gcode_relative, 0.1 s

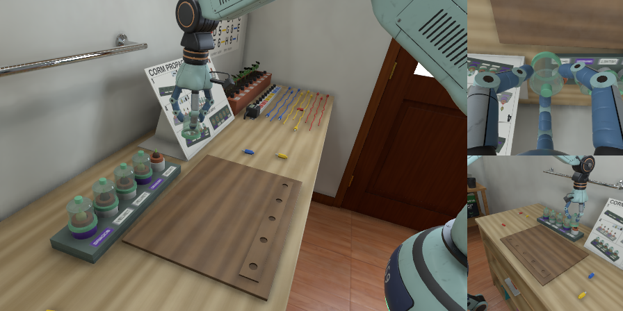R 604 -176 179, 2 -1 -100, 46 89 0, 39, tips 0 -26 147, 25 14 146, -24 14 146. Base. Camera 279 454 481, 26 -83 -49, -93 -35 11

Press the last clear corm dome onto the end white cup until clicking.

G91 G1 X18.7 Y10.3 Z-2.2 A0.0 B0.0 C0.0 S24.0
M100 (thumb) 0.0 1.6 -0.5
M100 (index) -2.3 -1.2 -1.6
M100 (middle) 2.3 -1.1 -1.9
